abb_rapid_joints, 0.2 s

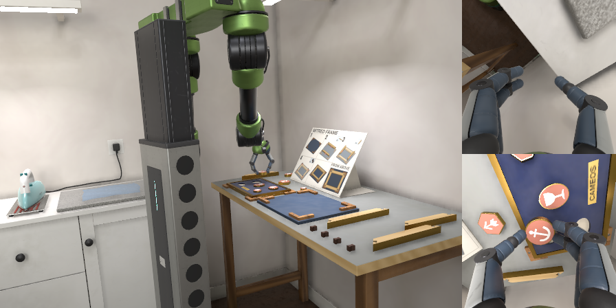R joints -56 35 62 -39 -87 -104, 477 239 921, -1 -1 -100, -93 38 1, 40, tips 0 -29 145, 12 29 146, -12 28 146. L joints 71 8 105 -31 -87 -133, 180 676 943, 0 0 -100, -56 83 0, 50, tips 0 34 145, 12 -33 147, -12 -33 147. Torso joints 692. Base. Camera -621 -1159 1292, 54 83 -15, 83 -56 -6
T_ROB_R: MoveAbsJ [-55.7,34.5,61.6,-38.8,-87.4,-103.5], vmax, fine, tool0;
T_ROB_R: g_MoveTo 40.3;
T_ROB_R: Set_thumb [0.0,-28.6,145.0];
T_ROB_R: Set_index [11.5,29.0,146.4];
T_ROB_R: Set_middle [-11.5,28.5,146.3];
T_ROB_L: MoveAbsJ [70.7,7.8,105.4,-31.2,-87.0,-132.5], vmax, fine, tool0;
T_ROB_L: g_MoveTo 49.8;
T_ROB_L: Set_thumb [0.0,34.4,145.1];
T_ROB_L: Set_index [11.5,-32.6,146.7];
T_ROB_L: Set_middle [-11.5,-32.6,146.7];
Set_torso [692.1];
Set_base [0.0,0.0,0.0];

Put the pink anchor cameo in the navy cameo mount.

T_ROB_R: MoveAbsJ [-57.5,37.7,55.7,-35.5,-74.8,-114.3], vmax, fine, tool0;
T_ROB_R: g_MoveTo 25.7;
T_ROB_R: Set_thumb [0.0,-16.1,141.2];
T_ROB_R: Set_index [11.5,17.5,143.7];
T_ROB_R: Set_middle [-11.5,18.0,143.7];
T_ROB_L: g_MoveTo 50.4;
T_ROB_L: Set_thumb [0.0,34.6,145.1];
T_ROB_L: Set_index [11.5,-32.3,146.5];
T_ROB_L: Set_middle [-11.5,-32.3,146.5];
Set_base [-0.2,-0.1,0.0];
